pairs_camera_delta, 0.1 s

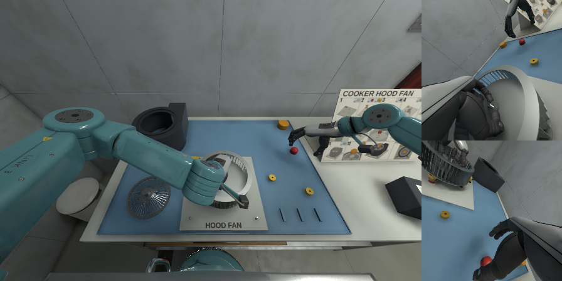R 367 29 555, 0 66 75, -78 -47 41, 77, tips 15 1 124, 24 91 125, 6 96 125. L 39 127 481, 4 64 77, -29 74 -60, 10, tips 18 -29 107, 20 -63 109, 7 -45 63. Base. Head 0 49. Camera 1331, 0 -66 -75

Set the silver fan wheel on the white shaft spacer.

R: position x=+10 y=-9 z=+39 rotation rx=+0.0 ry=-0.2 rz=-0.3 grip=-22 thumb thumb_x=+0 thumb_y=+13 thumb_z=+0 index index_x=+0 index_y=-12 index_z=+0 middle middle_x=+0 middle_y=-12 middle_z=+0 | L: position x=+0 y=-3 z=-2 grip=+3 thumb thumb_x=+0 thumb_y=+3 thumb_z=+0 index index_x=+0 index_y=-2 index_z=+0 middle middle_x=+0 middle_y=+0 middle_z=+0 | base forward=+0 left=+0 turn_left=+0.0 | head pan=-0.2 tilt=+0.1
